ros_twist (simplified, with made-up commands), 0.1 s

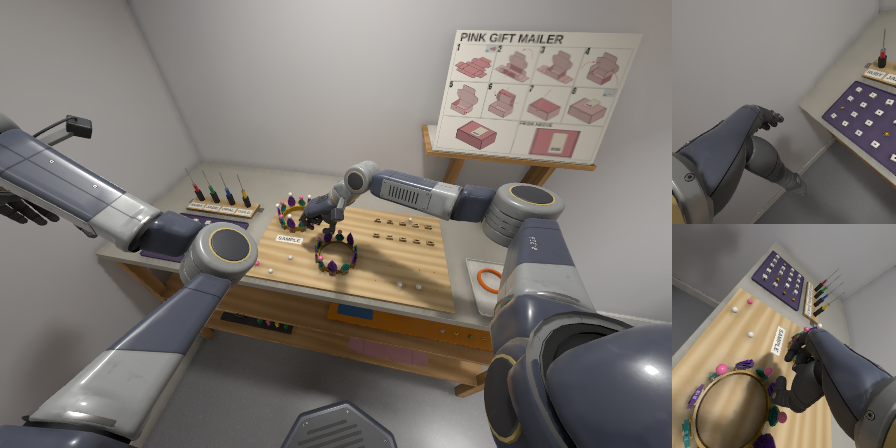R 579 -76 88, 0 0 -100, 53 85 1, 14, tips 17 26 106, 17 67 108, 7 43 73, -10 41 64, -22 40 58. L 535 404 279, 0 0 -100, -64 -77 0, 96, tips 15 12 123, 21 -106 124, 4 -106 125, -13 -107 122, -28 -104 102. Base. Camera 113 -19 590, 68 -16 -71, -23 -97 0

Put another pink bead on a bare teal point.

right_twist: {linear: {x: 0.176, y: -0.061, z: 0.008}, angular: {x: 0.03, y: -0.09, z: -1.21}}
right_gripper: {position: 0.014}
right_thumb: {thumb_x: 0.000, thumb_y: 0.000, thumb_z: 0.000}
right_index: {index_x: 0.000, index_y: 0.000, index_z: 0.000}
right_middle: {middle_x: 0.000, middle_y: 0.000, middle_z: 0.000}
right_ring: {ring_x: 0.000, ring_y: 0.000, ring_z: 0.017}
right_little: {little_x: 0.000, little_y: 0.000, little_z: 0.000}
left_twist: {linear: {x: 0.000, y: 0.000, z: 0.000}, angular: {x: 0.00, y: 0.00, z: 0.00}}
left_gripper: {position: 0.096}
left_thumb: {thumb_x: 0.000, thumb_y: 0.000, thumb_z: 0.000}
left_index: {index_x: 0.000, index_y: 0.000, index_z: 0.000}
left_middle: {middle_x: 0.000, middle_y: 0.000, middle_z: 0.000}
left_ring: {ring_x: 0.000, ring_y: 0.000, ring_z: 0.000}
left_little: {little_x: 0.000, little_y: 0.000, little_z: 0.000}
cmd_vel: {linear: {x: 0.000, y: 0.000}, angular: {z: 0.00}}
